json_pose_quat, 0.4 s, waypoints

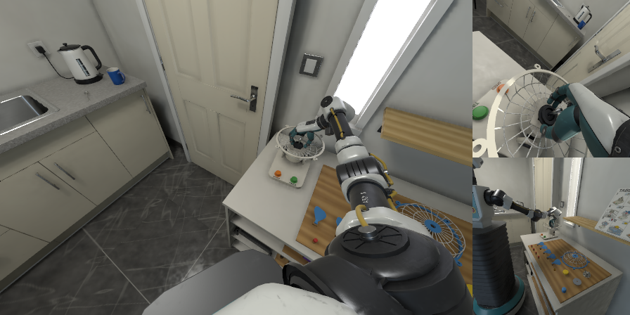R 473 -579 142, 0 0 -100, 81 58 0, 44, tips 15 17 124, 24 76 125, 6 76 125, -10 40 66, -22 39 60. Base. Head -26 47. Camera 71 -41 705, 60 -30 -74, -44 -90 0
{"arm": {"position": [0.473, -0.579, 0.142], "rotation": [0.001, -0.457, -0.889, 0.001], "gripper": 0.044, "thumb": [0.015, 0.017, 0.124], "index": [0.024, 0.076, 0.125], "middle": [0.006, 0.076, 0.125], "ring": [-0.010, 0.040, 0.066], "little": [-0.022, 0.039, 0.060]}, "base": [0.000, 0.000, 0.000], "head": [-0.455, 0.822]}

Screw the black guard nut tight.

{"arm": {"position": [0.473, -0.579, 0.140], "rotation": [0.001, -0.459, -0.889, 0.002], "gripper": 0.034, "thumb": [0.015, 0.023, 0.124], "index": [0.024, 0.070, 0.126], "middle": [0.007, 0.075, 0.125], "ring": [-0.010, 0.040, 0.065], "little": [-0.021, 0.040, 0.059]}}
